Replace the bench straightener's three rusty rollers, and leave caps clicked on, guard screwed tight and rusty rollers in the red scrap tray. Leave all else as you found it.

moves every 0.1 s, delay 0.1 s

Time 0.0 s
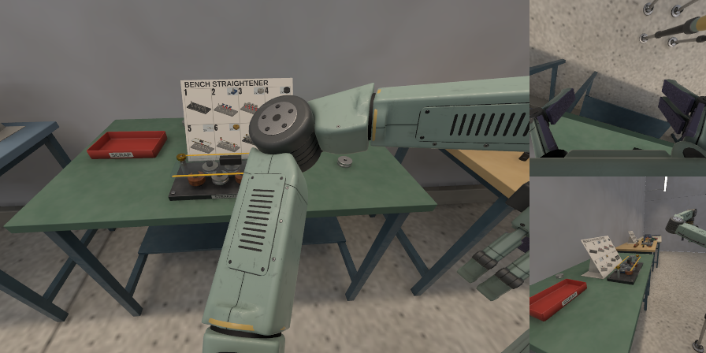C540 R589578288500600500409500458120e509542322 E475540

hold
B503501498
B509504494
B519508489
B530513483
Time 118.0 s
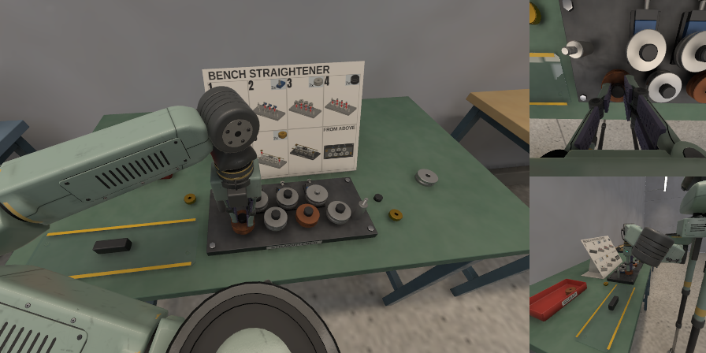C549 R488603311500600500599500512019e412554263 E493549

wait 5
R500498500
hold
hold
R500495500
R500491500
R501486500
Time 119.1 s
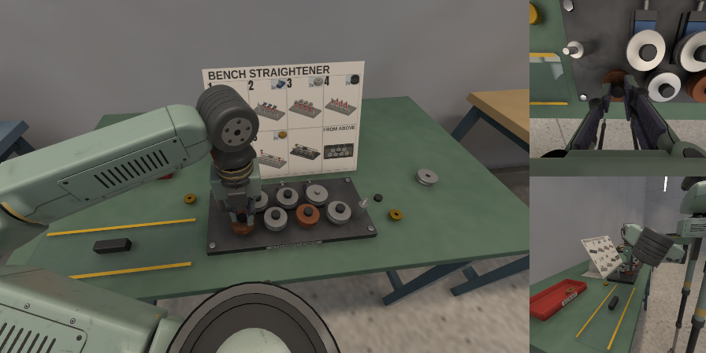C549 R487602311500600500599500512019e412553263 E493549

R503482501
R513481505
R525483510
R538488516
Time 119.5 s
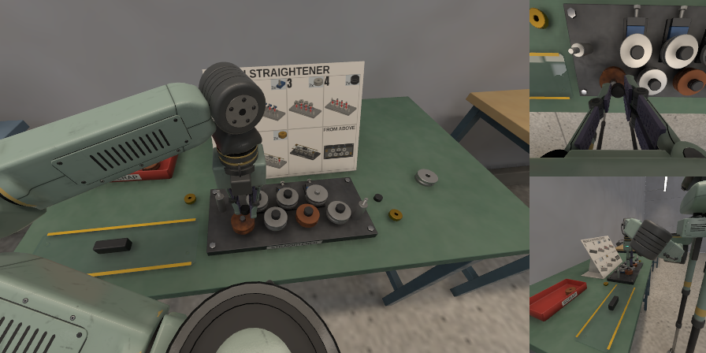C549 R491595313500600500599500512019e414550265 E493549

R546493520500501500500
R550496521e531488557
R550499521e532501559
R551502521e536500555
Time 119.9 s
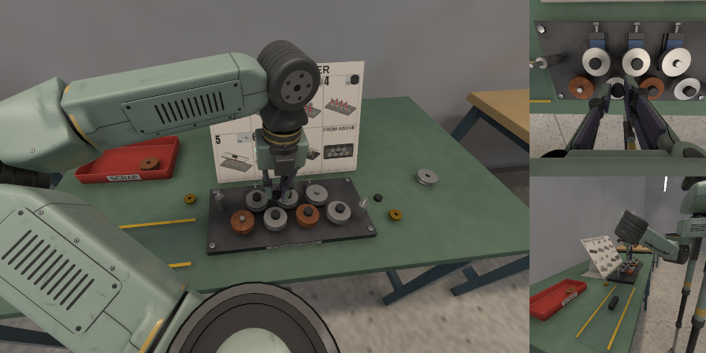C549 R509592320499600500599501511019e424540284 E493549

R550504521e538502550
R545508519e535511545
R538513516e531512536
R523517510
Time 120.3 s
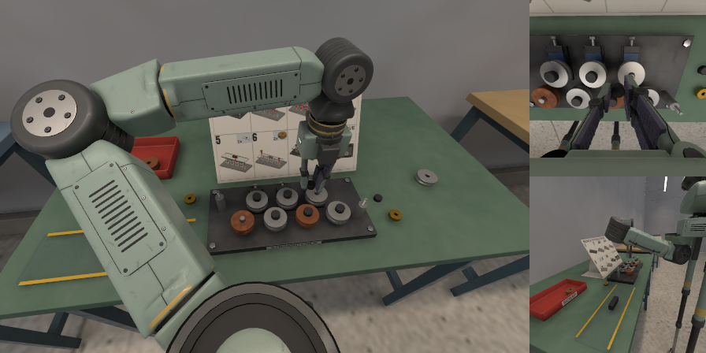C549 R530595329499600499599501511019e443543309 E493549

R511517504
R502511501
hold
hold
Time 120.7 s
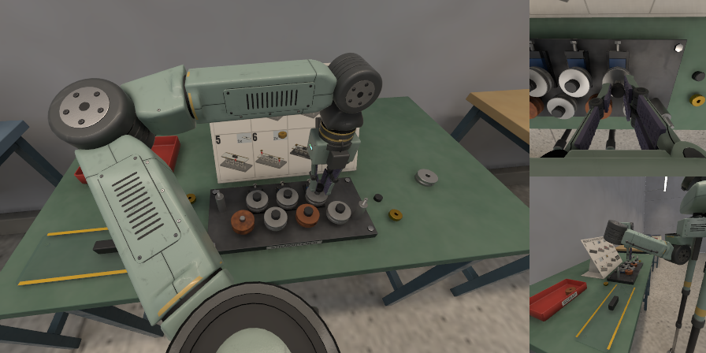C549 R533600330500600500599500511019e445545311 E493549

R500500500
hold
hold
hold
R500501500
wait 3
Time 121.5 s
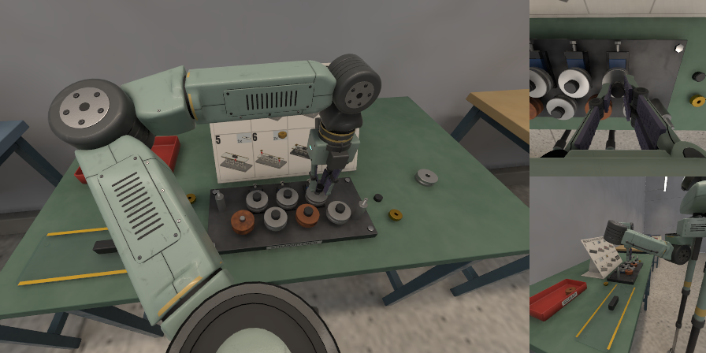C549 R533600330500600500599500511019e445545312 E493549

hold
R499500500
R499501501
R499503501
R500505500
R500506500
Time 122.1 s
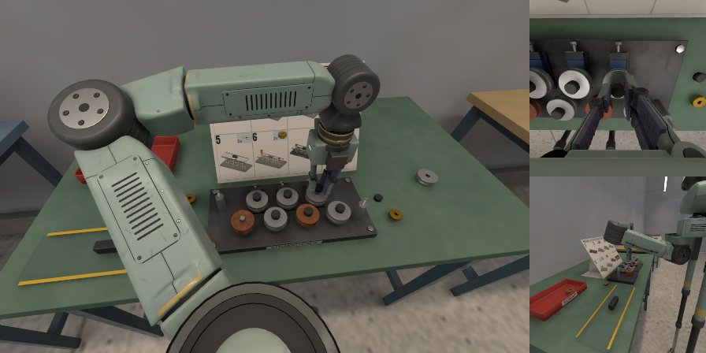C549 R533601330500600500599500511019e445545311 E493549

R500506500
R500506500
R500506500
R500507500
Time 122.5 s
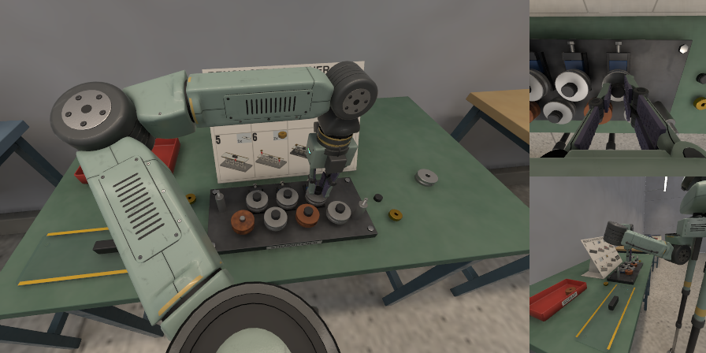C549 R533603330500600500599500511019e445546312 E493549

R500508500
hold
hold
R500503500
R500500500
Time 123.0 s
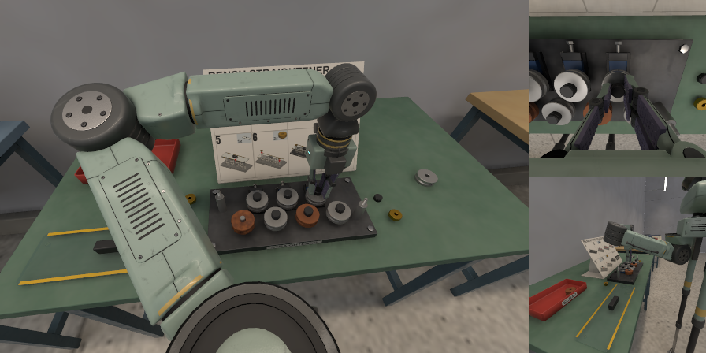C549 R533603330500600500599500511019e445546312 E493549

R500499500
hold
hold
R500499500500500500515
hold
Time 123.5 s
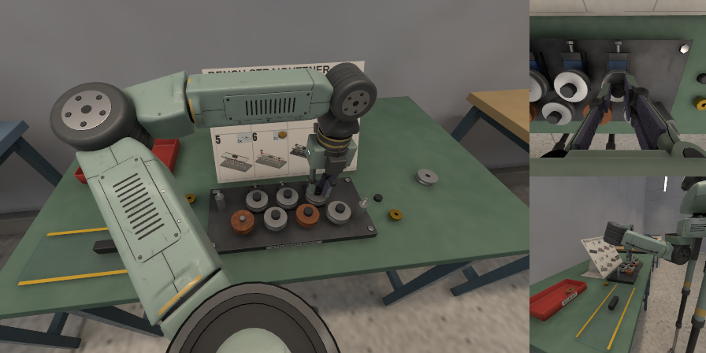C549 R533603330500600500599500511019e445546312 E493549

hold
hold
hold
hold
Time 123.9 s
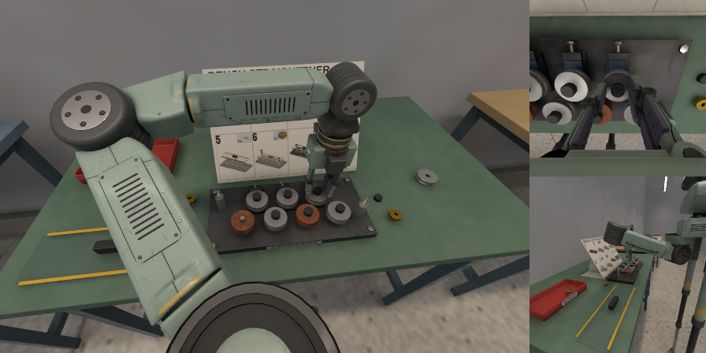C549 R533603330500600500599500511034e445546312 E493549

R500495500
R500487500
R496480499500500500528
R489478496
R477481490
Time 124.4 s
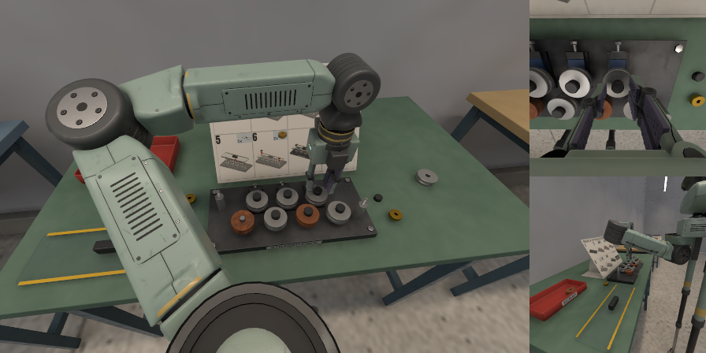C549 R533599330500600500599500511036e444544311 E493549

R465488485
R455495481e462513467
R451499479
R450502479
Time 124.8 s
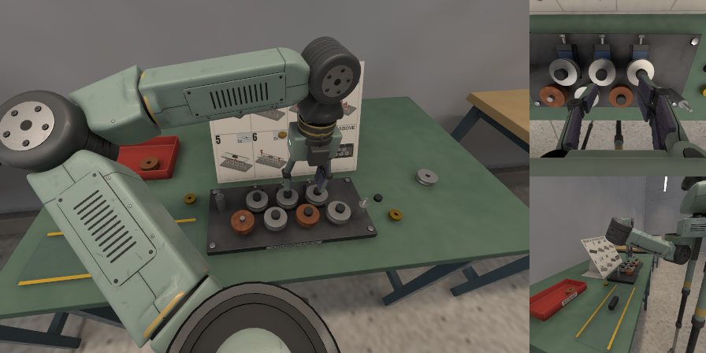C549 R520593325500600501599500511062e433545300 E493549

R450504479
R452505479e468507443
R455507480e474502440
R462508483e482496444
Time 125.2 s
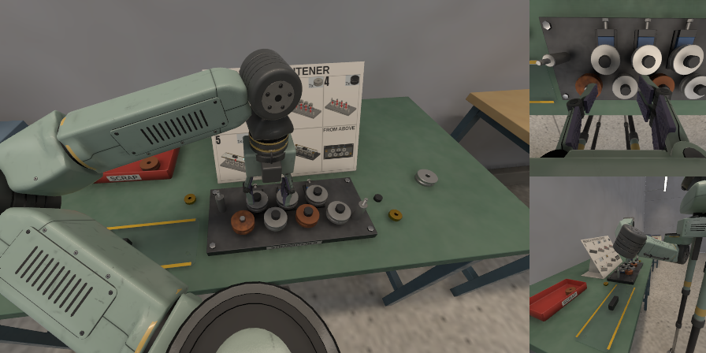C549 R500594316501600501599499511062e418552280 E493549

R474509489e490497460
R485507494e495498477
R494504498
hold
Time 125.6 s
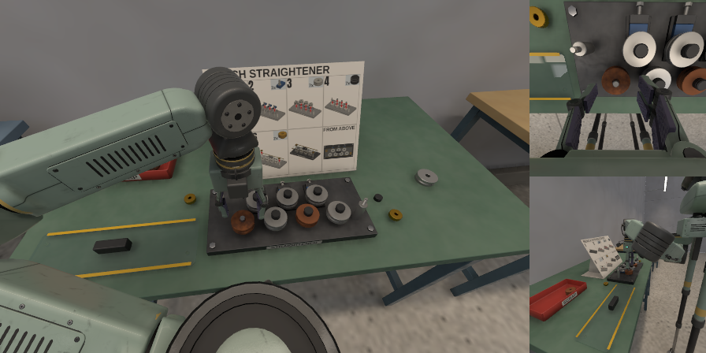C549 R488597311500600500599500511062e413551263 E493549

hold
hold
R500506500
R500513501
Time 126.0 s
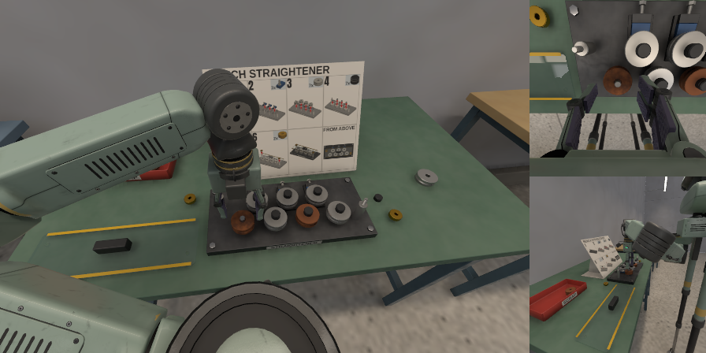C549 R488598311500600500599500511062e413551263 E493549

R500523501
R500528500
R500523500
R500511500
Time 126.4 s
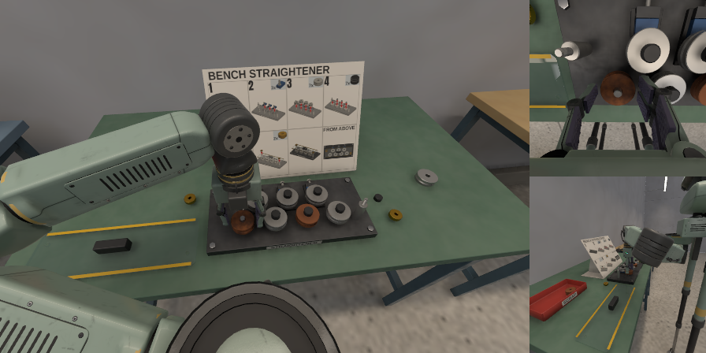C549 R488607311500600500599500511062e412554263 E493549

R500503500
hold
hold
R500500500500500500480
hold
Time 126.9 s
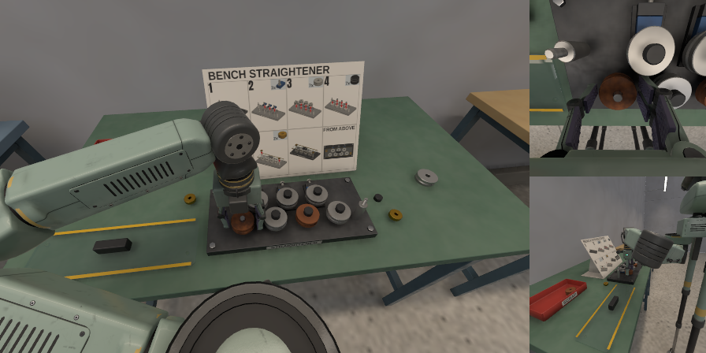C549 R488609311500600500599500511062e411556263 E493549

hold
hold
hold
hold
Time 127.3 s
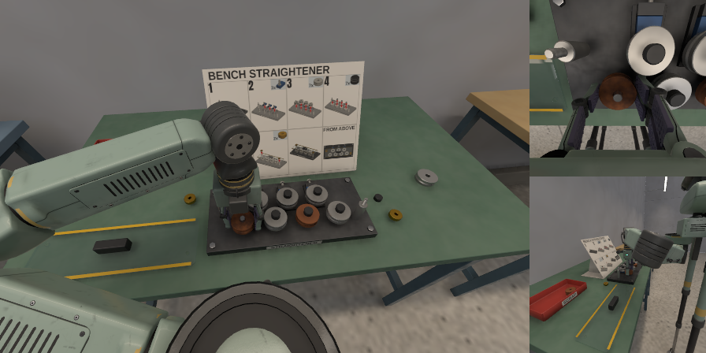C549 R488609311500600500599500511053e411556263 E493549

hold
hold
hold
hold
R500490500
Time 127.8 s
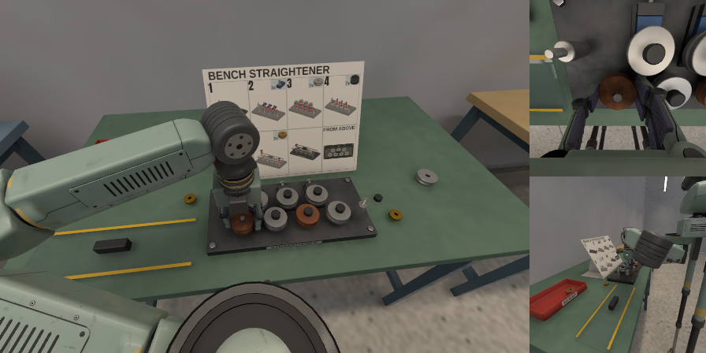C549 R488609311500600500599500511053e411556263 E493549

R499478500
R496465502
R489459506
R474464514500499500500
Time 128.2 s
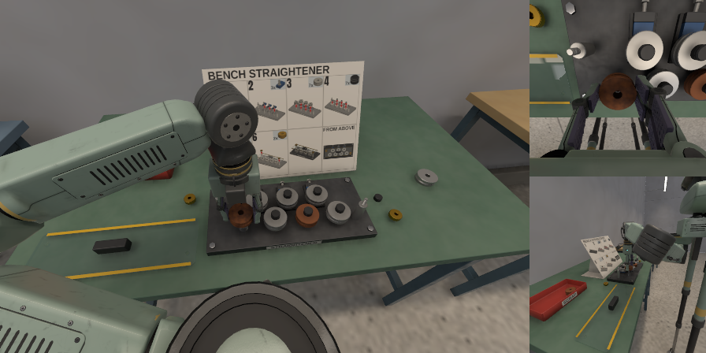C549 R486599312500600500599500511053e412552262 E493549

R462475520e500489479
R453488525e499493478
R449496526e498499482
R447502528e500496485
